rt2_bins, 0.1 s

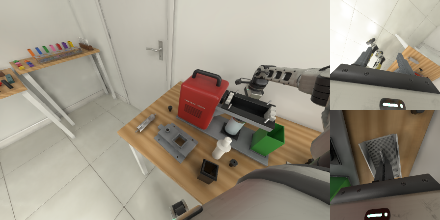R 389 -647 65, 0 0 -100, 75 -67 0, 3. L 381 301 358, 0 0 -100, 76 -65 0, 70. Base. Head -22 45. Camera 115 -31 512, 65 -27 -71, -38 -93 0

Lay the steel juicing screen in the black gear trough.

0 128 135 150 128 128 126 255 128 128 128 128 128 128 93 128 128 128 128 128
